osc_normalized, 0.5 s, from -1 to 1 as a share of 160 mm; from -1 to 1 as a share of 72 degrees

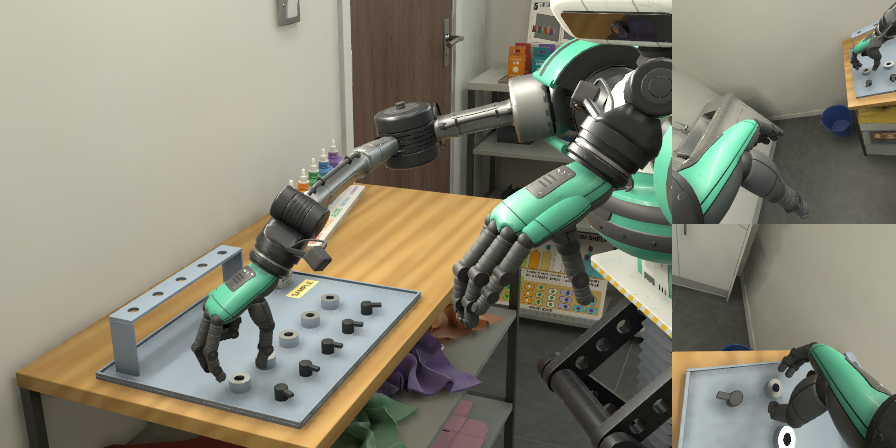R 633 7 43, 0 0 -100, 96 27 0, 45, tips 15 17 124, 24 77 125, 6 77 126, -10 40 66, -22 39 59. L 370 364 274, 0 0 -100, -100 0 0, 96, tips 15 12 123, 21 -106 124, 4 -106 125, -13 -107 122, -28 -104 102. Base. Camera 653 1094 636, -14 -93 -34, -99 16 -3

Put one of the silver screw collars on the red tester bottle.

[0.002, 0.002, -0.113, 0.000, 0.000, 0.000, 0.09, 0.000, 0.000, 0.000, 0.000, -0.007, 0.000, 0.000, 0.000, 0.000, 0.000, 0.000, 0.000, 0.000, 0.000, 0.000, 0.000, 0.000, 0.000, 0.000, 0.000, 0.000, -1.00, 0.000, 0.000, 0.000, 0.000, 0.000, 0.000, 0.000, 0.000, 0.000, 0.000, 0.000, 0.000, 0.000, 0.000, 0.000, 0.000, 0.000, 0.000]
